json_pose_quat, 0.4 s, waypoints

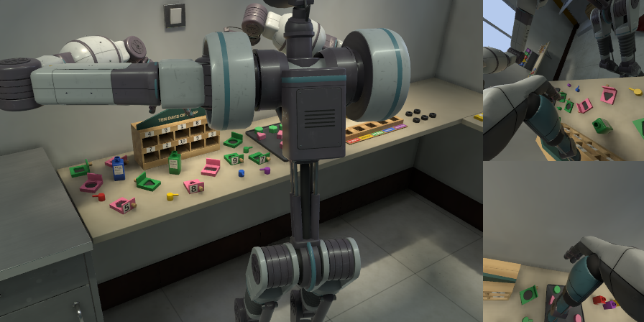R 693 31 326, 0 0 -100, 100 0 0, 119, tips 21 -14 152, 30 130 154, 6 130 155. L 502 314 252, 29 -10 -95, 32 95 0, 83, tips 21 14 152, 22 -125 154, 8 -55 93. Camera -1004 349 897, 85 -16 -49, -18 -98 2
{"right": {"position": [0.693, 0.031, 0.326], "rotation": [0.000, -0.707, -0.707, 0.000], "gripper": 0.119, "thumb": [0.021, -0.014, 0.152], "index": [0.030, 0.130, 0.154], "middle": [0.006, 0.130, 0.155]}, "left": {"position": [0.502, 0.314, 0.252], "rotation": [0.153, 0.161, 0.975, -0.025], "gripper": 0.083, "thumb": [0.021, 0.014, 0.152], "index": [0.022, -0.125, 0.154], "middle": [0.008, -0.055, 0.093]}}

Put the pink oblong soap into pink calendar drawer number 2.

{"right": {"position": [0.693, 0.031, 0.325]}, "left": {"position": [0.502, 0.313, 0.233], "gripper": 0.077, "thumb": [0.021, 0.010, 0.153], "index": [0.021, -0.120, 0.154]}}
